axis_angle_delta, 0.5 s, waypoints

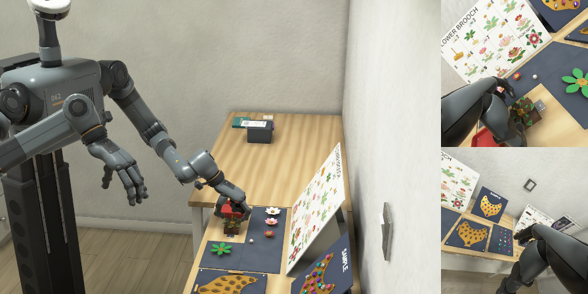R 540 -239 356, 0 0 -100, 100 0 0, 96, tips 17 -13 122, 29 106 123, 6 107 125, -18 107 121. L 549 252 39, -1 1 -100, -91 -42 1, 34, tips 17 -12 112, 27 -81 113, 6 -43 74, -13 -40 66. Base. Camera 1413 -1120 967, -51 77 -38, 84 55 -2

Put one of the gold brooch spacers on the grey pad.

left position: 0.2 0.0 -0.4; rotation: 0.01 -0.07 1.00 0.5; gripper: 1.5; thumb: 0.0 -1.3 -0.4; index: -0.1 1.4 -0.3; middle: 0.0 0.0 -0.1; ring: 0.0 0.0 -0.1
base: 0.0 0.0 0.0
